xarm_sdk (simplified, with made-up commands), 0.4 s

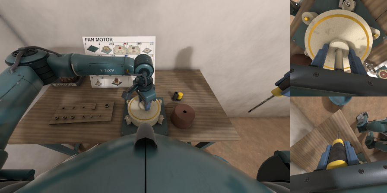R 309 -390 293, 1 3 -100, -94 35 0, 29. L 394 5 94, 1 -1 -100, 86 51 0, 48. Base. Head 0 50. Camera 106 0 493, 64 0 -77, 0 -100 0
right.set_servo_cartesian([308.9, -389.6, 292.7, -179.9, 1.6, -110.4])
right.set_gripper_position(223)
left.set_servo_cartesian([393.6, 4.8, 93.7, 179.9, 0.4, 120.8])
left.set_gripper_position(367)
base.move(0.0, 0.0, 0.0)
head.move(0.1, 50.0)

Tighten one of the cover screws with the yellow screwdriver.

right.set_servo_cartesian([309.4, -389.5, 292.7, -179.9, 1.6, -110.4])
right.set_gripper_position(3)
left.set_servo_cartesian([393.6, 5.9, 93.7, 179.9, 0.4, 120.8])
left.set_gripper_position(476)
base.move(0.1, 0.0, 0.0)
